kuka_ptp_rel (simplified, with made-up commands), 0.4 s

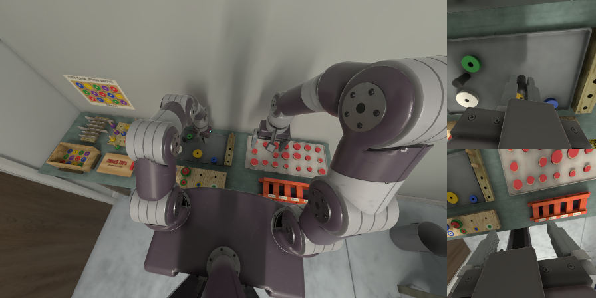R joints -16 11 5 128 0 37 16, 346 -106 319, 0 0 -100, 0 -100 0, 94. L joints 2 42 58 48 0 31 -17, 488 201 56, 0 0 -100, -26 -97 0, 20. Torso joints 837. Base. Camera 8 10 874, 47 7 -88, 16 -99 0

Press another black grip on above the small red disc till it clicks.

R: PTP_REL {A1 0.07, A2 0.17, A3 -0.02, A4 -0.18, A5 0.03, A6 0.07, A7 -0.09}
L: PTP_REL {A1 3.71, A2 -21.15, A3 10.94, A4 17.76, A5 0.00, A6 -7.77, A7 -3.75}
L: GRIP(0.0)
